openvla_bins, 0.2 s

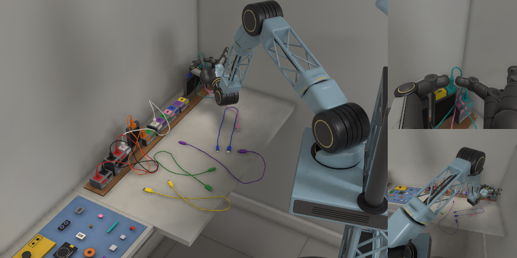R 36 -316 2511, -37 -63 68, 93 -27 26, 11, tips 0 -18 158, 30 122 159, 0 16 160, -30 120 161. Base. Camera 2290, -2 -79 -61

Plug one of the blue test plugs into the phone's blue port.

133 137 111 119 125 126 22 128 124 128 128 128 128 128 132 128 128 129 127 128 128 128
